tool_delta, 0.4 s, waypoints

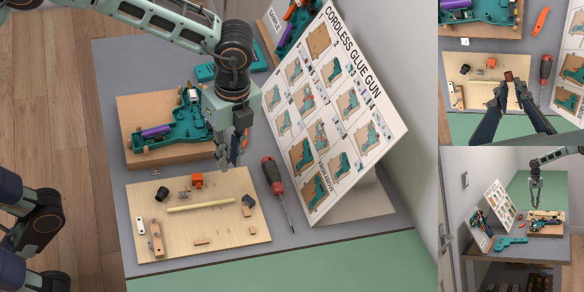R 45 950 843, 1 100 0, 86 0 51, 16. Base. Camera 1880, 2 73 68, 100 -3 0

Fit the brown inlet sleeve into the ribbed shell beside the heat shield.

R640528505500501524495 B500500500
